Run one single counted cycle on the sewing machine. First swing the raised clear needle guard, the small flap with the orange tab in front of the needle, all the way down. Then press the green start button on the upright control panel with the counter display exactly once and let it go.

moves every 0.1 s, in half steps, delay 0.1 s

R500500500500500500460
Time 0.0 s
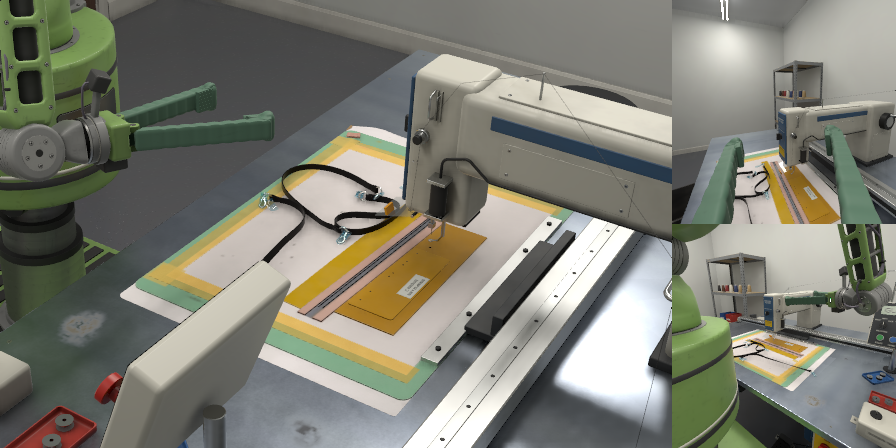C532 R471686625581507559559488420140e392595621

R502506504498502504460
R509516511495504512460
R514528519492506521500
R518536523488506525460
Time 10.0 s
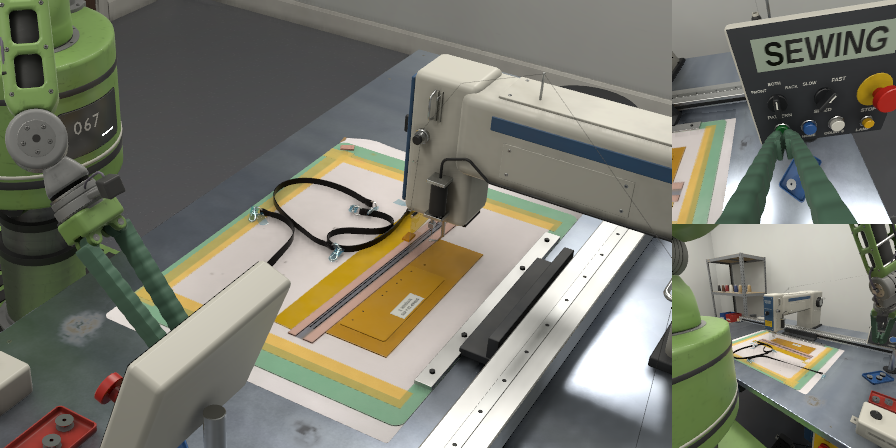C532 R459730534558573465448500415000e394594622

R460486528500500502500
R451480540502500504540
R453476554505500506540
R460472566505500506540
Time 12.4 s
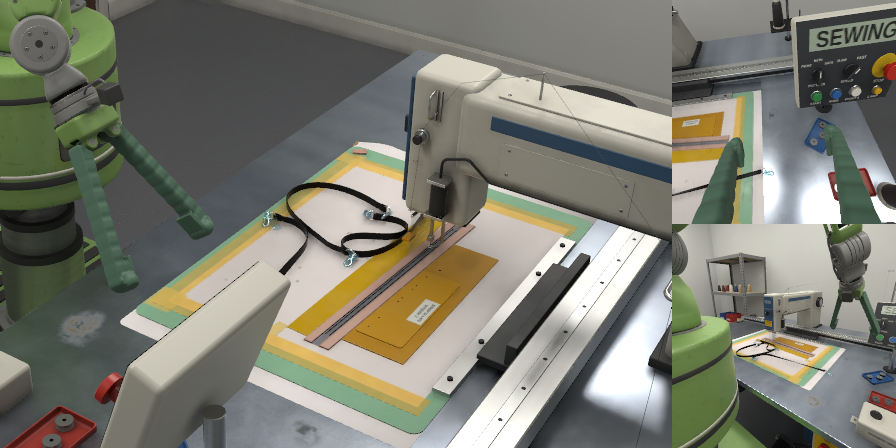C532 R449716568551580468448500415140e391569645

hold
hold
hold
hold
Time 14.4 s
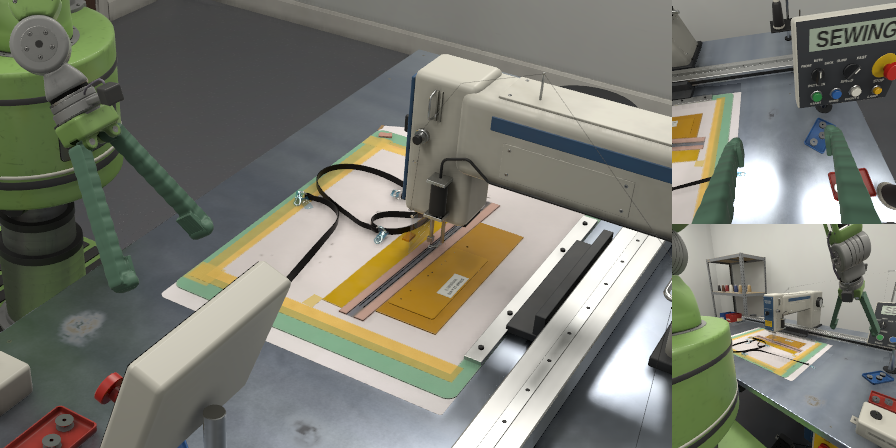C532 R449716568551580468448500415140e391569645

hold
hold
hold
hold
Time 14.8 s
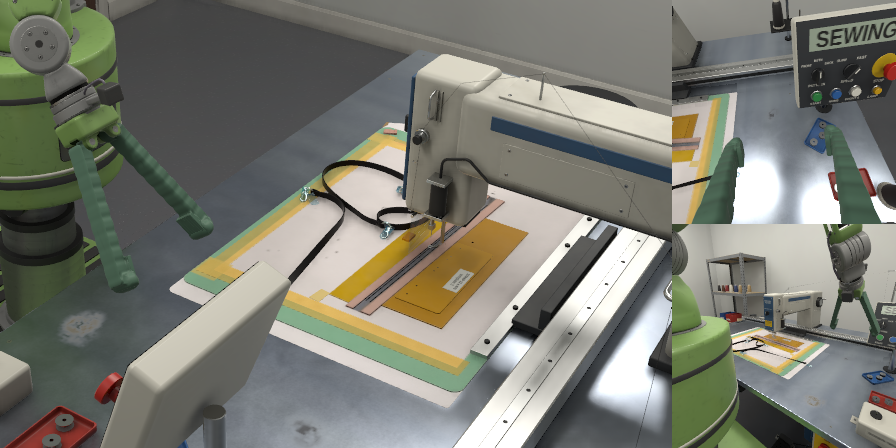C532 R449716568551580468448500415140e391569645

hold
hold
hold
hold
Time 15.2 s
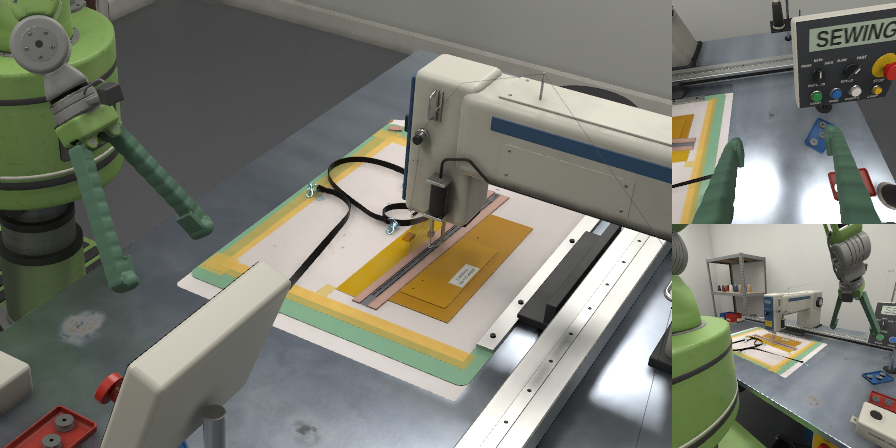C532 R449716568551580468448500415140e391569645

hold
hold
hold
hold
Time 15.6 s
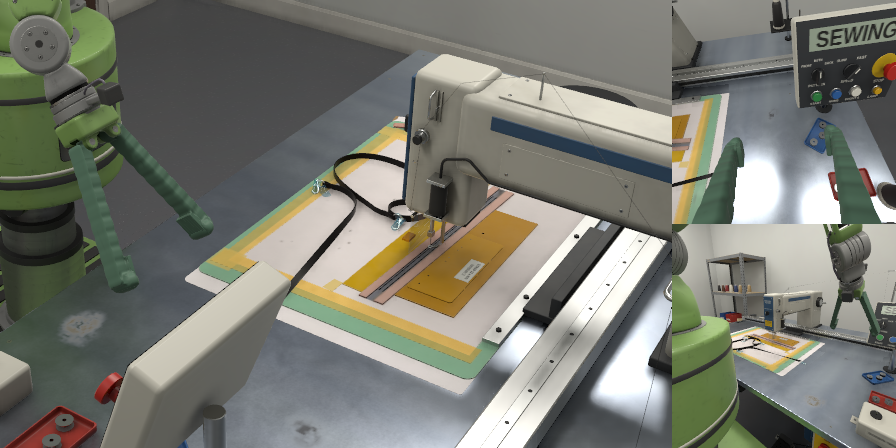C532 R449716568551580468448500415140e391569645

hold
hold
hold
hold
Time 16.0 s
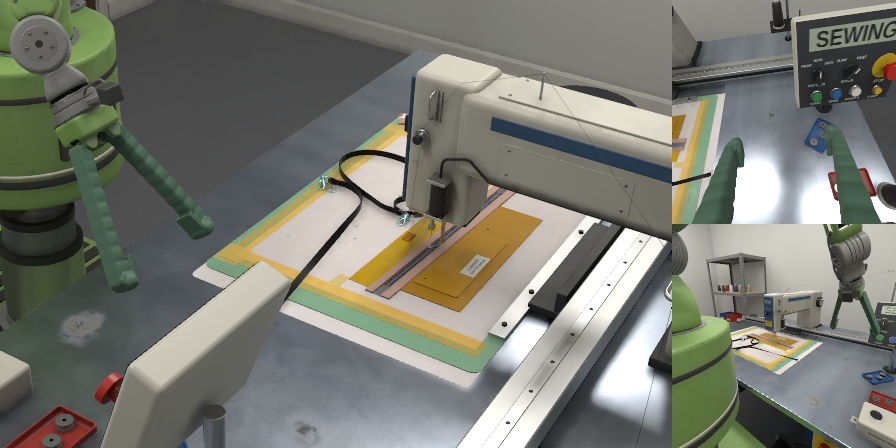C532 R449716568551580468448500415140e391569645

hold
hold
hold
hold
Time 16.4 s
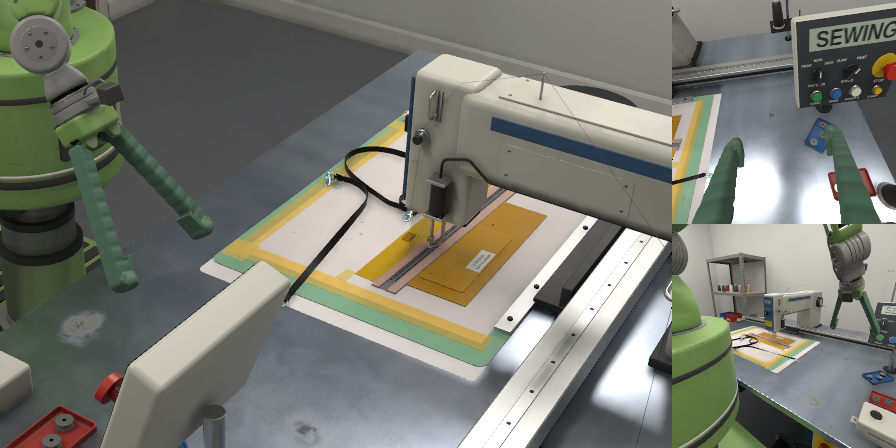C532 R449716568551580468448500415140e391569645

hold
hold
hold
hold
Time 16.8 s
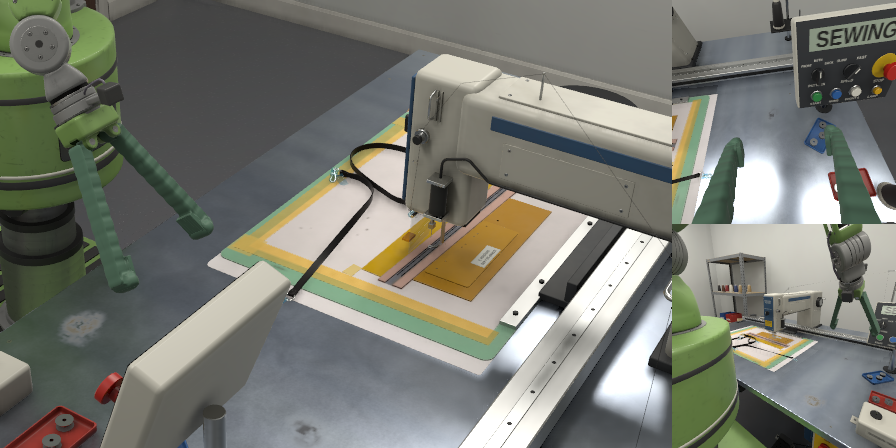C532 R449716568551580468448500415140e391569645

hold
hold
hold
hold
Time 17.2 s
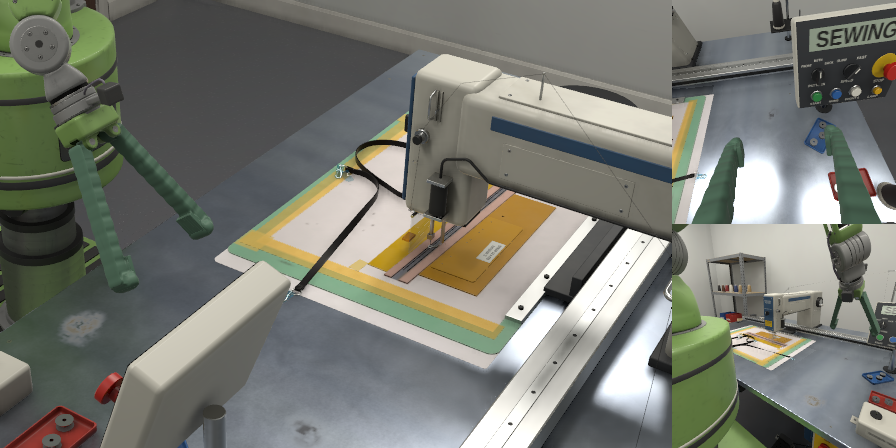C532 R449716568551580468448500415140e391569645

hold
hold
hold
hold
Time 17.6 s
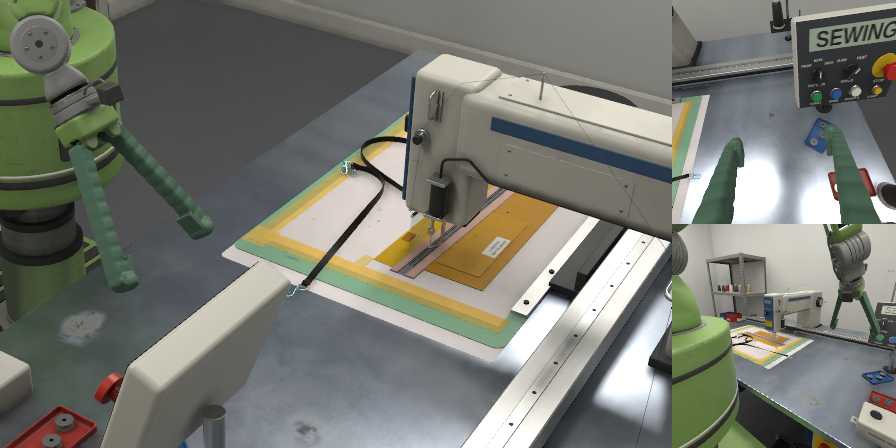C532 R449716568551580468448500415140e391569645

hold
hold
hold
hold
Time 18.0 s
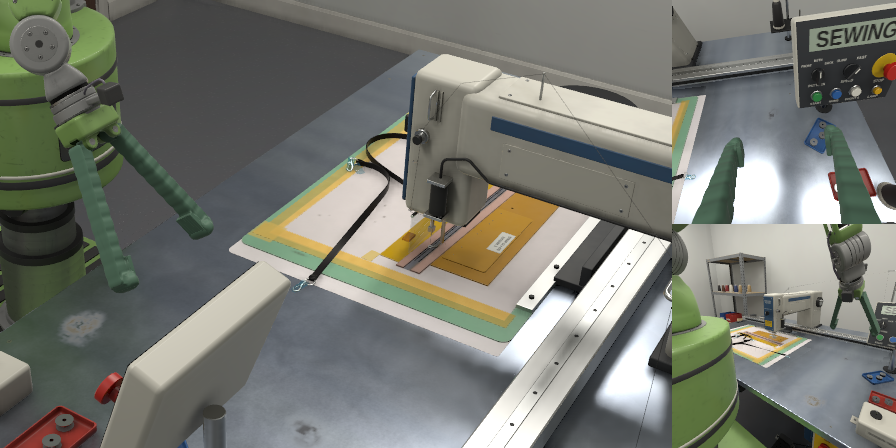C532 R449716568551580468448500415140e391569645

hold
hold
hold
hold
